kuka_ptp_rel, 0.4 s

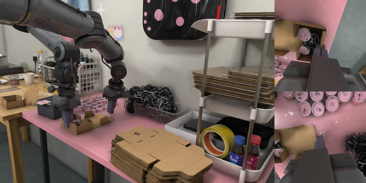R joints 80 -8 -118 29 -57 27 47, 622 5 30, 0 24 -97, 100 0 0, 0. L joints 85 9 -114 96 -66 -8 86, 395 13 29, 0 0 -100, -100 1 0, 7. Torso joints 464. Base. Camera -92 -762 415, 74 62 -27, 65 -76 3

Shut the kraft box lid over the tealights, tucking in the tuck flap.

R: PTP_REL {A1 -0.90, A2 1.78, A3 2.09, A4 3.16, A5 0.32, A6 -3.33, A7 0.15}
L: GRIP(3.8)
